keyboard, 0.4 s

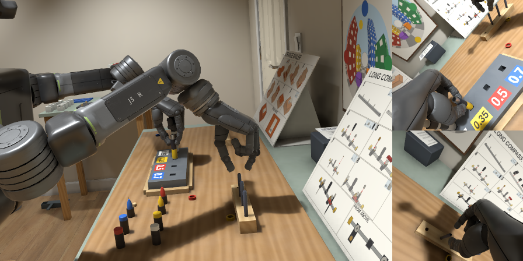R 61 265 754, -1 100 0, 100 1 1, 10, tips 15 29 124, 15 64 125, 6 44 75, -10 40 66, -22 39 59. L -90 278 1030, 5 100 0, -95 5 31, 2, tips 16 -35 124, 16 -59 125, 7 -45 63, -10 -43 56, -22 -42 51. Base. Camera 371, -2 24 97, 100 10 0

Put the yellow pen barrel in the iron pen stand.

L> d1 r1 thumb 0 10 3 index -2 -11 4
